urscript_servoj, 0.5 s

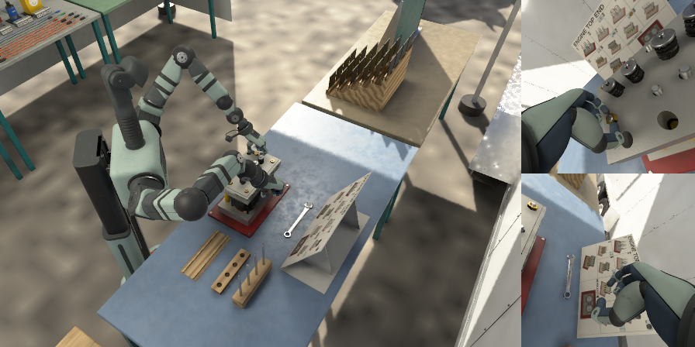R joints 143 43 52 117 57 0 -24, 502 -193 281, -1 0 -100, 99 10 -1, 15, tips 14 20 91, 15 58 92, 6 37 62, -9 33 55. L joints 143 17 24 117 11 3 -30, 502 106 197, -1 -1 -100, -87 49 0, 11, tips 15 -22 90, 14 -56 91, 5 -37 61, -8 -34 54. Torso joints 722. Base. Camera 285 -1114 1428, 12 66 -74, 98 -20 -1
servoj([2.5004, 0.7438, 0.9042, 2.0506, 0.9990, -0.0059, -0.4207]) # right
rq_move(209) # right
set_thumb([0.014, 0.020, 0.091]) # right
set_index([0.015, 0.058, 0.092]) # right
set_middle([0.006, 0.037, 0.062]) # right
set_ring([-0.009, 0.033, 0.055]) # right
servoj([2.5027, 0.3011, 0.4147, 2.0470, 0.1898, 0.0487, -0.5291]) # left
rq_move(219) # left
set_thumb([0.015, -0.022, 0.090]) # left
set_index([0.014, -0.056, 0.091]) # left
set_middle([0.005, -0.037, 0.061]) # left
set_ring([-0.008, -0.034, 0.054]) # left
set_torso([0.722])
set_base([0.000, 0.000, 0.0000])

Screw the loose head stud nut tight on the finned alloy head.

servoj([2.4988, 0.7420, 0.9042, 2.0479, 0.9980, -0.0061, -0.4213]) # right
set_thumb([0.015, 0.020, 0.091]) # right
set_ring([-0.009, 0.034, 0.054]) # right
servoj([2.4910, -0.1218, 0.5994, 1.9442, 0.8227, -0.1268, 0.7627]) # left
rq_move(224) # left
set_thumb([0.015, -0.024, 0.090]) # left
set_middle([0.005, -0.037, 0.060]) # left
set_ring([-0.008, -0.034, 0.053]) # left
